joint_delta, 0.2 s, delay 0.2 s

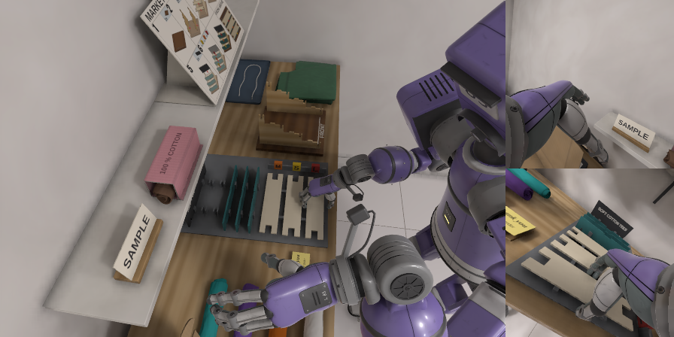R joints -11 16 -3 136 -5 -70 28, 307 -222 32, 2 -1 -100, 98 -22 2, 68, tips 15 5 124, 23 88 126, 6 88 125, -10 40 66. L joints 74 34 -13 126 24 -96 82, 551 206 518, 70 -46 -55, -68 -66 -31, 96, tips 15 12 123, 21 -106 124, 4 -106 125, -13 -107 122. Torso joints 486. Base. Camera 525 405 1026, -1 -63 -77, -100 7 -5

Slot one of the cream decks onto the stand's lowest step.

R499499499493498509501500t500500500i500501500m500500500r500500499 B500500500
